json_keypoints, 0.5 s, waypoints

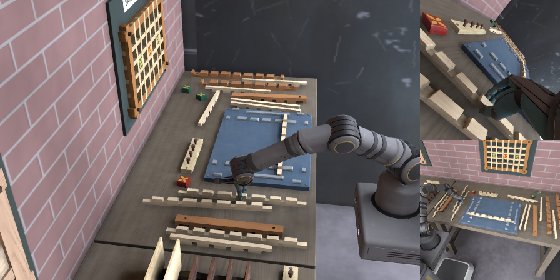R 554 -21 6, 0 0 -100, 0 -100 0, 12, tips 12 27 105, 18 51 105, 3 51 106. Base. Camera 409 1294 1072, 16 -83 -54, -99 -17 -2
{"arm": {"points": [554.4, -20.8, 125.8, 554.0, -4.8, 5.8, 554.1, -36.6, 5.7], "thumb": [12.5, 26.9, 104.5], "index": [17.6, 51.2, 105.3], "middle": [3.3, 51.4, 105.6]}, "base": [0.0, 0.0, 0.000]}

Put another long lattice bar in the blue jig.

{"arm": {"points": [553.8, -26.3, 189.7, 553.3, -16.3, 69.8, 553.8, -36.3, 69.7], "thumb": [12.6, 31.1, 103.7], "index": [17.5, 49.5, 105.1], "middle": [3.3, 49.6, 105.1]}, "base": [0.0, -0.1, 0.000]}
